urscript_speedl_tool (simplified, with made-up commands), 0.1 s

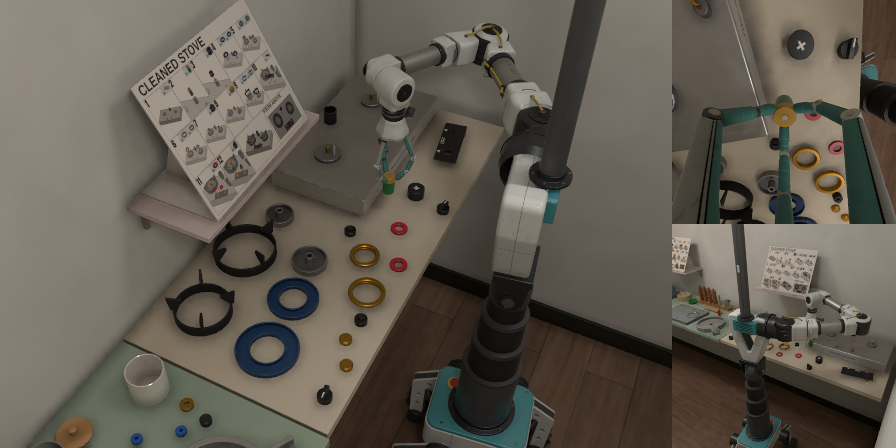R 143 1306 1503, 0 100 0, 36 0 -93, 27, tips 0 -18 199, 18 11 199, -18 11 199. Base. Camera 1434, 0 70 71, 100 0 0

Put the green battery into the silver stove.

speedl(in_tool([-0.030, -0.231, -0.060, 0.00, 0.00, 0.00]), a=5)
rq_move(237)
set_thumb([0.000, 0.000, 0.000])
set_index([0.000, 0.000, 0.000])
set_middle([0.000, 0.000, 0.000])
set_base([0.000, 0.000, 0.00])
